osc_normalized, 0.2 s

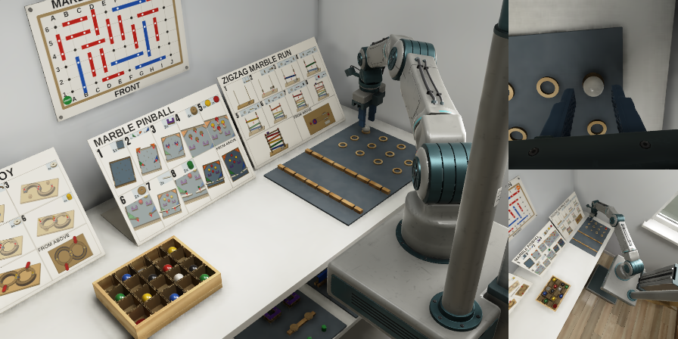R 607 -464 812, 5 -4 -100, 1 -100 4, 38. Base. Camera -375 842 1741, 63 -53 -57, -67 -74 -6

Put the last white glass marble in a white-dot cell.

[0.004, -0.008, -0.103, 0.000, 0.000, 0.000, 0.30, 0.000, 0.000, 0.000]
